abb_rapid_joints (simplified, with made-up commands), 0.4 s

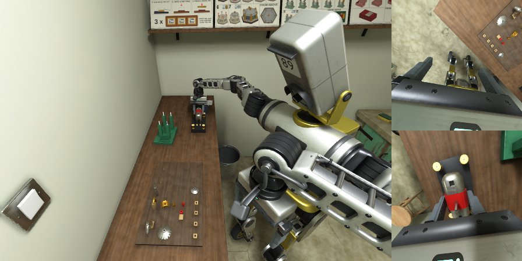R joints 104 118 -112 55 -81 83 -122, 65 -723 109, 9 14 -99, 85 -52 1, 49. L joints 119 40 -91 107 117 -100 69, 379 140 378, 0 0 -100, 0 -100 0, 110. Torso joints 477. Base. Camera 596 275 809, -36 -71 -61, -88 47 -3
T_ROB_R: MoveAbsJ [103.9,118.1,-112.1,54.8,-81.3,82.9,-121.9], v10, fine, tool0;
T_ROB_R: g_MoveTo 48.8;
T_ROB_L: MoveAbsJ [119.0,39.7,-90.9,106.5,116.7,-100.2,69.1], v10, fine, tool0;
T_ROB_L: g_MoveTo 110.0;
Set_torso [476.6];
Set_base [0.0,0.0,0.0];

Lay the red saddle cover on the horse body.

T_ROB_R: MoveAbsJ [103.9,118.2,-112.2,54.9,-81.3,82.8,-121.8], v10, fine, tool0;
T_ROB_R: g_MoveTo 63.8;
